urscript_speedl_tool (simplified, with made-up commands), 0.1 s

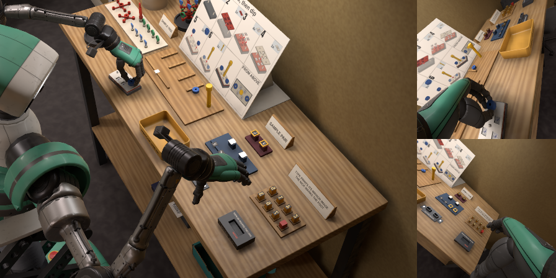R 32 1030 770, 0 100 0, 79 0 61, 96, tips 15 -12 123, 21 106 124, 4 106 125, -13 107 122, -28 104 102. L -239 1250 1375, -1 100 0, -98 -1 19, 10, tips 14 -33 124, 24 -63 126, 6 -53 125, -10 -43 56, -22 -42 51. Base. Camera 1292, 1 75 67, 100 -1 0

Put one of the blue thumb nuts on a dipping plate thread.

right: speedl(in_tool([0.000, 0.000, 0.000, 0.00, 0.00, 0.00]), a=5)
right: rq_move(0)
right: set_thumb([0.000, 0.000, 0.000])
right: set_index([0.000, 0.000, 0.000])
right: set_middle([0.000, 0.000, 0.000])
right: set_ring([0.000, 0.000, 0.000])
right: set_little([0.000, 0.000, 0.000])
left: speedl(in_tool([0.000, 0.000, 0.000, 0.00, 0.00, 0.00]), a=5)
left: rq_move(254)
left: set_thumb([0.000, 0.000, 0.000])
left: set_index([0.000, 0.000, 0.000])
left: set_middle([0.000, 0.000, 0.000])
left: set_ring([0.000, 0.000, 0.000])
left: set_little([0.000, 0.000, 0.000])
set_base([0.000, 0.000, 0.00])
